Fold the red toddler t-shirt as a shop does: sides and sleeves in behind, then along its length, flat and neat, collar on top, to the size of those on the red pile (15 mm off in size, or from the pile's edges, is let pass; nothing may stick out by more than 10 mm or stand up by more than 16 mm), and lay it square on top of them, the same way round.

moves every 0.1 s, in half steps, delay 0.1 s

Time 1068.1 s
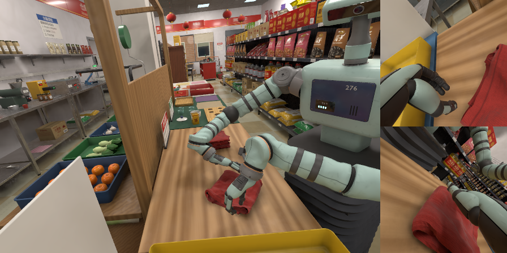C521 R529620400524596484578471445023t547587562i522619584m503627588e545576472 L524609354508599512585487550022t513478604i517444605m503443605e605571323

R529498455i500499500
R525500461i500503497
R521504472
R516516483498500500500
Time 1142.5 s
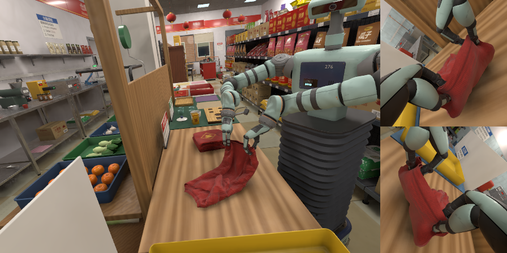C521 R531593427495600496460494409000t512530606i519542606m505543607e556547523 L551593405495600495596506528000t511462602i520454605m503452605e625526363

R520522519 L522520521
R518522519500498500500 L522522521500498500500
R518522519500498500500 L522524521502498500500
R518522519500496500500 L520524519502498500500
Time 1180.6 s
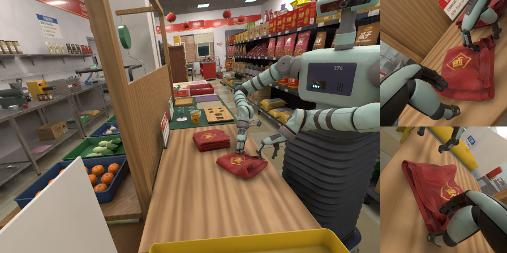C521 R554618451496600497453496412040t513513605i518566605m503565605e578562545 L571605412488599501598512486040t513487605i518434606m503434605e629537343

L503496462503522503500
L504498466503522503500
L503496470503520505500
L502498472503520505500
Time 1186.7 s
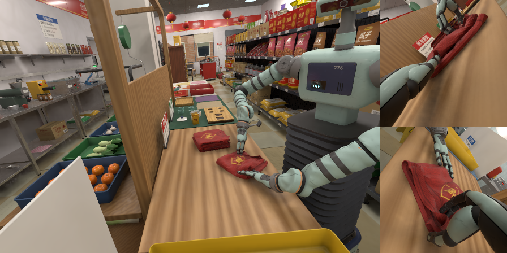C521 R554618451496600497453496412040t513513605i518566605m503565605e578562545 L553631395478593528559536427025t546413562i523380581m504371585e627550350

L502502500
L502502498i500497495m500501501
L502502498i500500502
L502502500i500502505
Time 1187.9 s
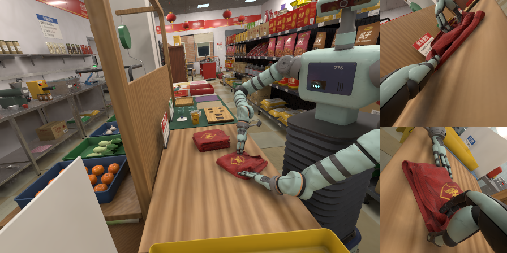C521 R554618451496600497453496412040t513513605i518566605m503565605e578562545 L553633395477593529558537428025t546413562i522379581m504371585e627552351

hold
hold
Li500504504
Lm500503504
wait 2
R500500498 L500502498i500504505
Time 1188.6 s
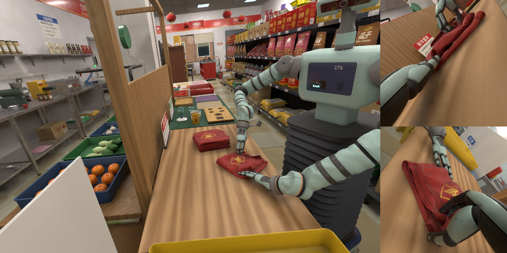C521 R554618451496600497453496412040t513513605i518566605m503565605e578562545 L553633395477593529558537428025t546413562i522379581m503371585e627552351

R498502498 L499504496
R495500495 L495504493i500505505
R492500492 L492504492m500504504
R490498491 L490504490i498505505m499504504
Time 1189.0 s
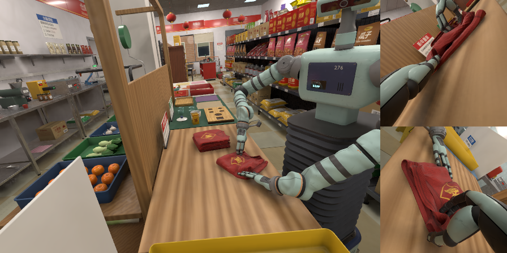C521 R552619450496600497453496412040t513513605i518565605m503565605e577563544 L552633394477593530558538428025t546413562i524379581m504371586e626553352

R488498489 L489502487
R488498489m500501500 L489502487
R488498489 L488504489
R488498489 L486502489i497505506
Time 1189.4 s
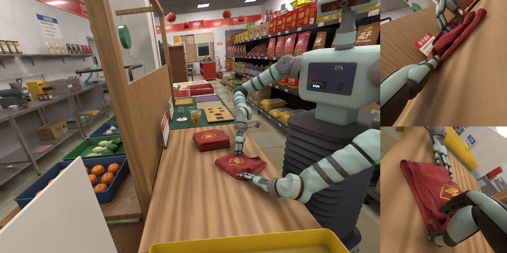C521 R550619449496600497453496412040t513513605i518565605m503565605e576563541 L549633392477593530558538428025t546413562i524379581m504371586e625553355

R488498489m500501501 L487502487
R486498489 L487504487i496505506
R487498487 L487504487m499503503
R488498489 L488504489i497506506
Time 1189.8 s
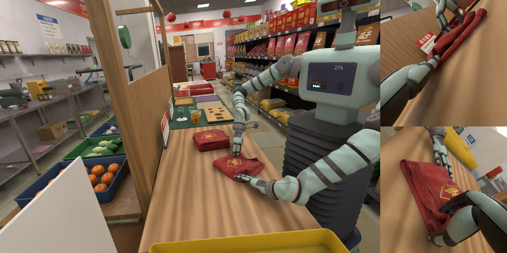C521 R547619446496600497453496412040t513513605i518565605m503566606e574563538 L546633389477593530558538428025t546413562i523379581m504371586e623555358

R490498491 L490502490
R492498492 L492502490
R495498493 L494504492m499503503
R499498496
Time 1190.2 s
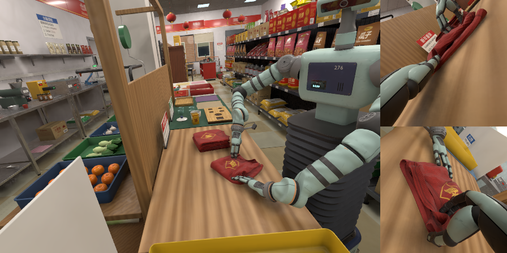C521 R545619444496600497453496412040t513513605i518565605m503566606e573563537 L544633388477593530558538428024t546413562i523380581m504372586e622556361

Ri500501500
Rm501500499
Lm499502503
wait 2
Li497506506
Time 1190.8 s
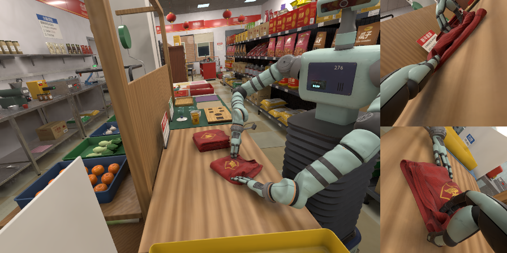C521 R544619444496600497453496412040t513513605i518566605m504566605e573563536 L544633387476593530558538428025t546413562i523379581m503371586e622556361

Rm499500501 Lm500503503
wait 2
R498490498500500498500
R497480495503502495500
R496472491506504493500
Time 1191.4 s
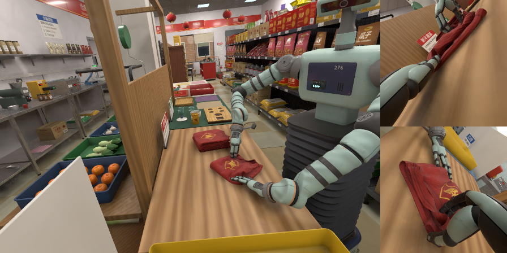C521 R544616443498600499452498412040t513513605i518566605m503565606e572562536 L543633387476593530558538428024t546413562i522379581m503371586e622556361

R497464487506506491500
R499460477509510490500i500499500e472472469
R499460469509512488500 Lm501502502
R500472463509512490500
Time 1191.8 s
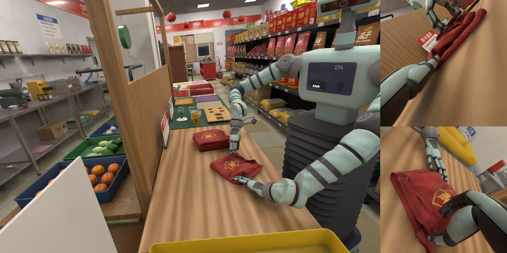C521 R544609439505600504447506416040t513513605i518565605m503566606e567556530 L543633387476593530558538428024t546413562i522380581m503371586e622556361

R502486457510512494500
R505490452507510495500
R506492448505510495500
R506494448505510495500
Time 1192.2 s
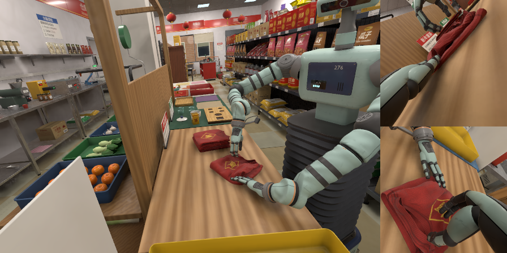C521 R544607429511599509441514421040t513513605i518565605m503566606e563556517 L543633387476593530558538428025t546413562i522379581m504371585e622556361

R508496448505508495500
R507496450505508497500
R507498452504508499500
R506510456502508498500 Li498506507
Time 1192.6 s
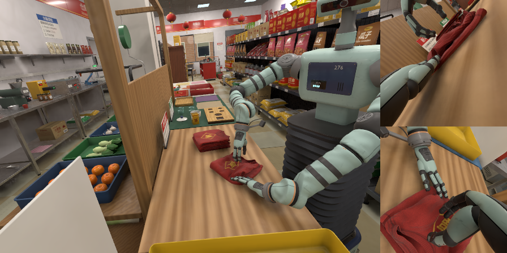C521 R546607418514598512436519425040t513513605i518565605m503566606e562556504 L543633387476593530558538428025t546413562i522379581m504371585e622556361

R507524463502508498500 Lm500502503
R505530477502506498500
R504530491
R506526499 Li497507507m499503503
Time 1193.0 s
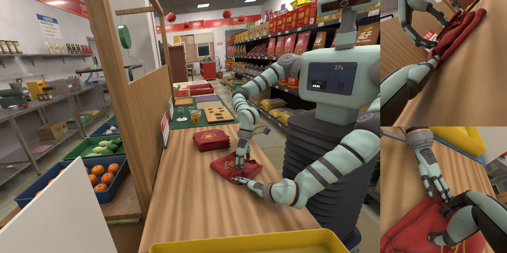C521 R547614413517598513433521429040t513513605i518565605m503566606e564559497 L544633387476593530558538428025t546413562i523379581m504371585e622556361

R505520503
R503510503
R502502502
Ri500501500
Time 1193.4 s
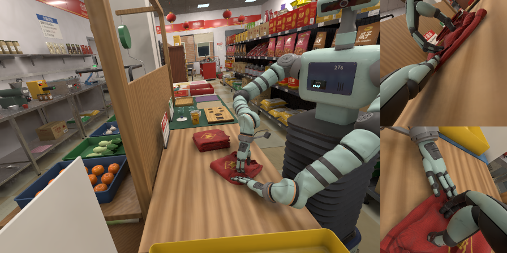C521 R548617413516598513433521428040t513513605i518565605m503566606e565560498 L543633387476592530558538428024t546413562i522380581m503371586e622556361

hold
Rm500500499
hold
hold
R500498502
Lm500503502
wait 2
R503498503m501500501 Lm500502503
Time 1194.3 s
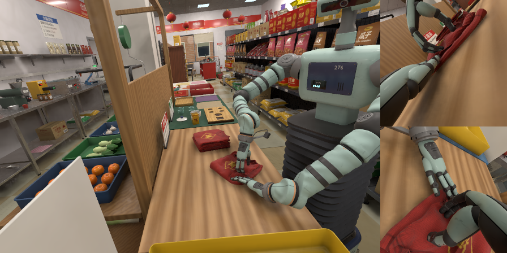C521 R547617413516598513433521428040t513513605i518566605m503566605e565560498 L543633387476593530558538428024t546413562i522379581m503372585e622556361

R507500506
R512500509500500502500 Li498507506
R518498512m500499500
R519498515498500502500
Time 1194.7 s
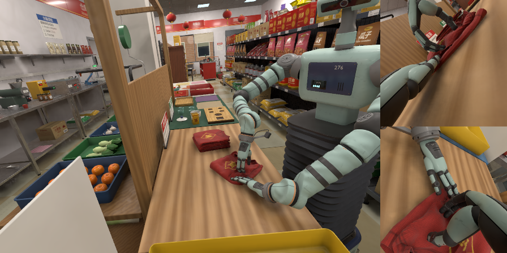C521 R549617415515598513433520428041t513513605i518566605m504566606e565561500 L543633387476592530558538428024t546413562i522380581m504371586e622556361

R519500515
R521500515i500499501 Li497507507
R521498517500500502500m499499500
R521500517
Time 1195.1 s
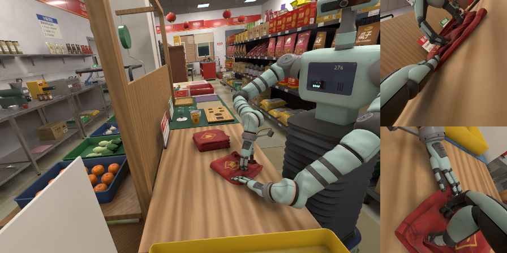C521 R553617418514598511433518428040t513513605i518566606m504566605e566563505 L543633387476593530558538428024t546413562i522380581m504371586e622556361

R521500515
R521500517500500502500i500499499
R521500517498500502500i500499499 Li498507508
R521500517
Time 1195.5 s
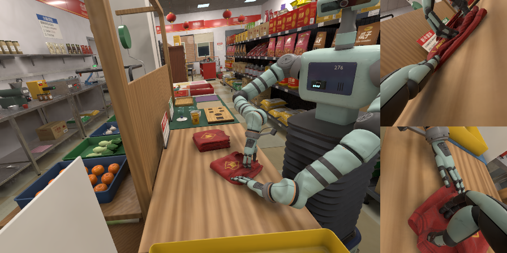C521 R558617421513599510433516428040t513513605i518565606m503565605e567564509 L543633387477593530558538428024t546413562i522380581m504371586e622556361

R519498517500500502500
R519500517500500502500
R521500515498500502500
R521498515
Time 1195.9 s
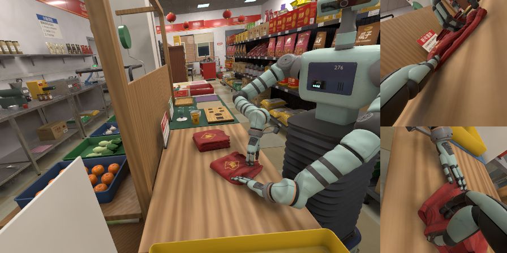C521 R562618425512599509432515428039t513513605i518565605m503565605e568565513 L543633387476592530558538428024t546413562i522380582m504371586e622556361

R521500517500500502500 Lm501502503
R519500517
R519500517500500502500
R521500517498500502500 Lm500501501
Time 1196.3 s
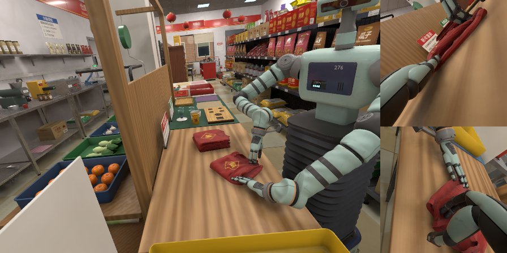C521 R567618429510599508432513428039t513513605i518565605m503565605e569567516 L543633387476592530558538428025t546413562i523380582m504371586e622556361

R519498517i500501500
R519500515500500502500m500501500 Lm500501500
R518500512 Lm500502502
R512500509 Li497507507m500503502
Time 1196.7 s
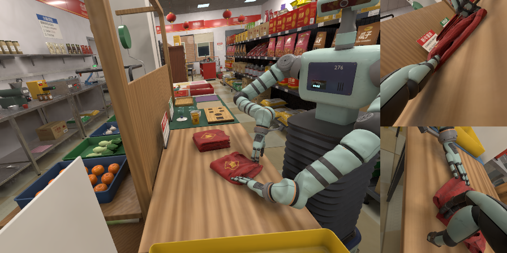C521 R570618432508599507432511428040t513513605i518566605m503565605e571568520 L543633387476592530558538428025t546413562i523380582m504371585e622556361

R508500508500500500500 Lm500503503
hold
hold
Li498506506
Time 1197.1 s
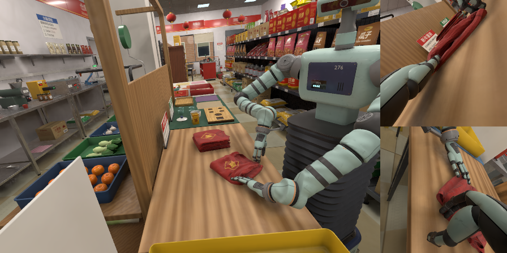C521 R571619433508599507432511427040t513513605i518566605m503566605e571568521 L543633387476592530558538428024t546413562i522380581m504372585e622556361

hold
R502496500
R503488503498498502500
R505480505e492486506 Lm500502503
R504474509500496500500e488480508
R500470510500494498500
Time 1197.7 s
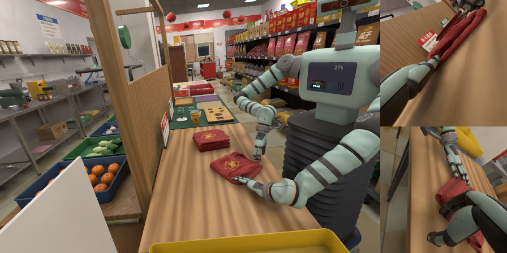C521 R572616434508600506433510427040t513513605i518566605m503566605e570566522 L543633387476593530558538428024t546413562i522380581m504371586e622556361

R483470511501492496500
R467470511503490495500
R455474510504488493500
R445478508504486493500
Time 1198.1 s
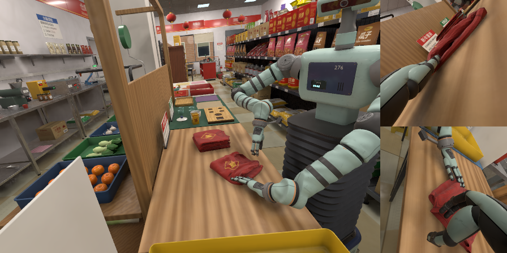C521 R567610437510599508438513422040t513513605i518566605m503566605e566559525 L543633387476593530558538428025t546413562i522379581m504371586e622556361

R443486505503486495500
R446494504501486494500
R442500501501486494500
R443506499501486496500
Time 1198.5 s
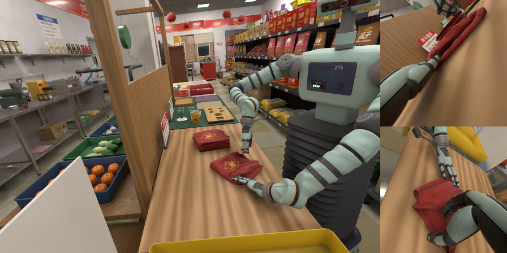C521 R555608438514598511448517416040t513513605i518566605m503566605e564553526 L543633387476592530558538428025t546413562i522379581m504371586e622556361

R451512499499488496500
R463516502498490498500 Lm499502502
R481522504500492500500
R497528505500494500500
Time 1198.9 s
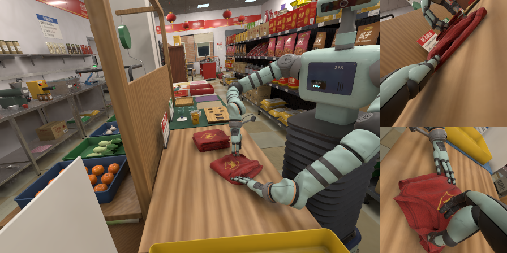C521 R545611438516598512456518412040t513513605i518566605m503566605e564554524 L543633387476592530558538428025t546413562i522379581m504371586e622556361

R501528504 Lm500502502
R501522504
R502512502
hold
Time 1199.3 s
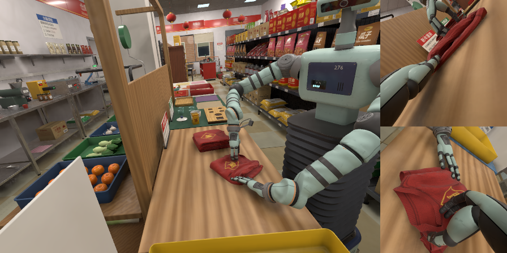C521 R545617439516598513458518411040t513513605i518566605m503566605e565556524 L543633387476593530558538428025t546413562i522379581m504371585e622556361

R502498500
Rm501499500
hold
R503498503
R505498507
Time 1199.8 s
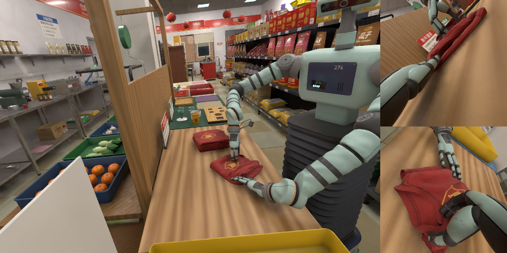C521 R545617439516598512458518411040t513513605i518566605m504565605e565556524 L543633387476593530558538428025t546413562i522379581m504371585e622556361

R506498512
R509498516m500500499
R510498519500500502500
R512500521
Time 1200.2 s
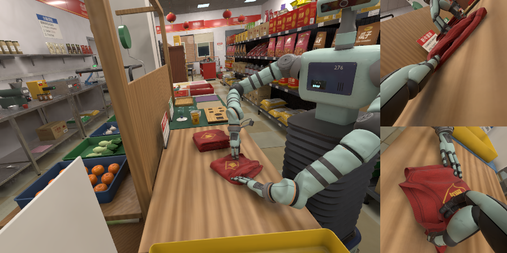C521 R546617442515598512457518411040t513513605i518566605m504565605e566556528 L543633387476593530558538428025t546413562i522379581m504371585e622556361

R512500519498500502500m499500500
R512498519
R512500519500500502500
R512500521500500502500m500500501
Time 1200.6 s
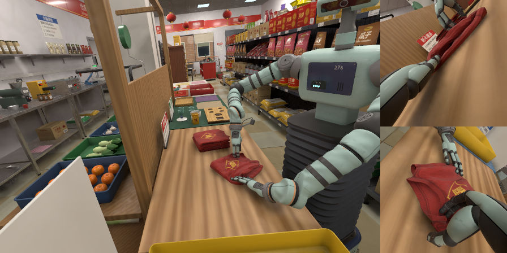C521 R549618447513599511457516411040t513513605i518566605m503566605e568556533 L543633387476593530558538428025t546413562i522379581m504371585e622556361

R512500521498500502500 Lm500502503
R514500520498500502500
R512498519499500504500
R512500519m500499500
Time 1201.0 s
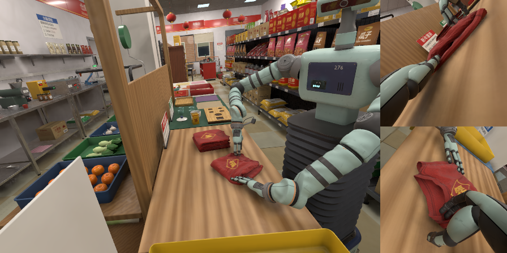C521 R551618451512599510457514411040t513513605i518566605m503566606e570555538 L543633387476593530558538428025t546413562i522379581m504371586e622556361

R512500519498500502500
R511500517498500502500
R508498512498500502500 Lm500503502
R506498510500500502500
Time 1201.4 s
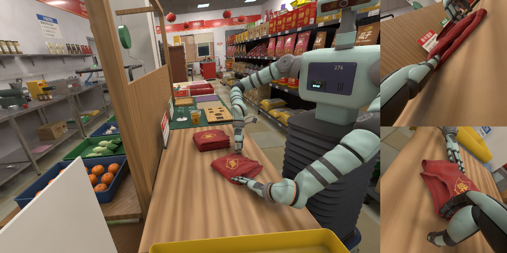C521 R553618455510599508457511411040t513513605i518566605m503566606e572555542 L543633387476593530558538428024t546413562i522380581m504371586e622556361

hold
R502498500500500500500
Lm500502502
hold
L502502498
R502492500500500502500 L502496498
R503488503497502503500 L504488499495498497500
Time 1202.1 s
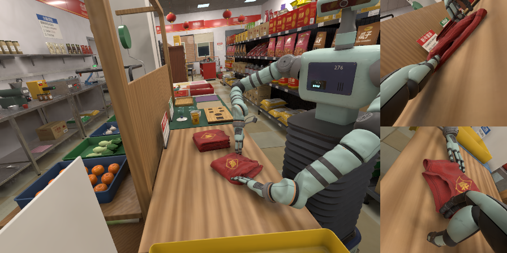C521 R553618455510599508457511411040t513513605i518566605m503566606e572555543 L543632387477593530558538428024t546413562i522380581m504372585e622555361

R503482503494502507500 L505476495
R505474503494502509500 L508468494495500497500m500501502
R505468503491502510500 L512462494495498497500i500502502m500499500
R503466503491502512500 L513456495497496497500i501499499m500498499
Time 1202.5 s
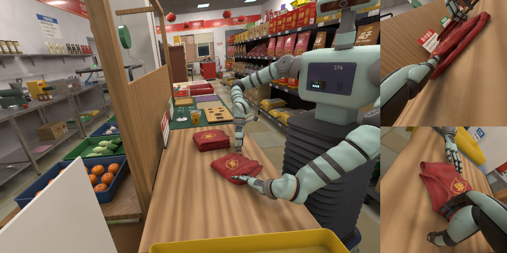C521 R553614456504600504455505411040t513513605i518566605m503566606e574554547 L544628386478594526559534427021t546413562i521385587m504373587e623547354

R504466501491502510500 L517458496497494497500i502496496
R502468498492502508500 L518466494497492497500i501495495
R500472498494502509500 L515472495498492498500i501496496
R500480498496502507500 L511480498
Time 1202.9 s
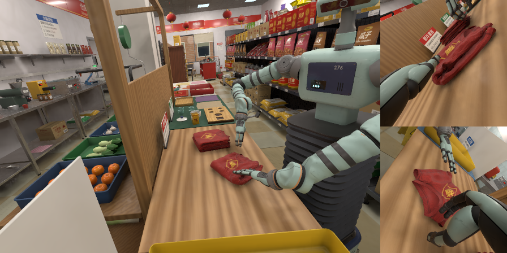C521 R553607456497600497453496412040t513513605i518566605m503565606e576552550 L547620385479595523564531430024t546413562i522381583m504371586e626539347

R500488498497500503500 L506488499500498498500
hold
R502498500 Lm500500499
hold
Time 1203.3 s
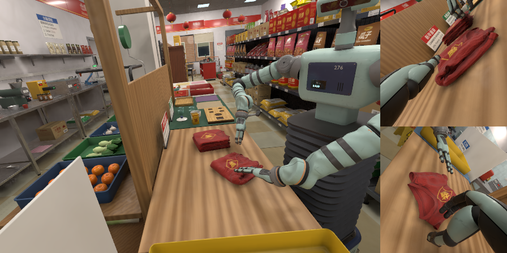C521 R553605456494600495453493412040t513513605i518566605m503565606e576552551 L548618385479595522565530431024t546413562i523379581m504371586e626538346

hold
Lm500501500
Lm500501500
R504496499 Lm500497496
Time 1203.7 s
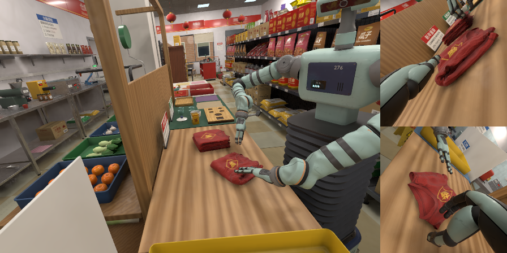C521 R553606456494600495453493412040t513513605i518566605m503565606e576552551 L548618385479595522565530431023t546413562i523379581m504375591e626538346

Lm500496495
hold
R502498500
hold
L506490501500498502500
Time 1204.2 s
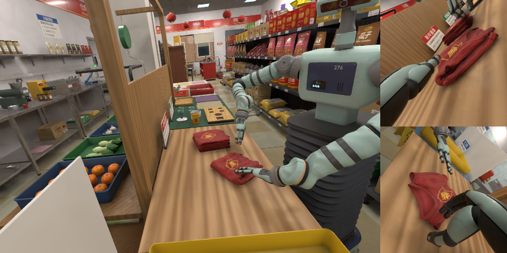C521 R553605455495600495453493412040t513513605i518566605m503565606e576552551 L548618385479595522565530431023t546413562i523379581m504374589e626538346

L511480505500496502500
L517470508500492500500
L522460511498490498500
L523458516498486498500
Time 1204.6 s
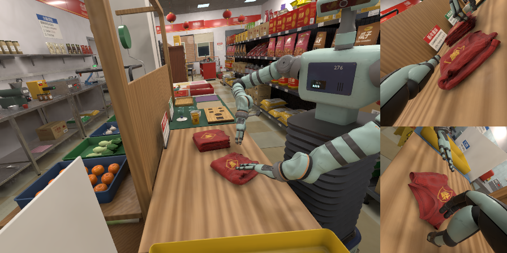C521 R553605455495600495453493412040t513513605i518566605m503565606e576552551 L551613386478595520569530434023t546413562i523379581m504374589e629532342

L524464520498482498500
L524472522498482498500
L521476525498482498500
L520480529498480498500
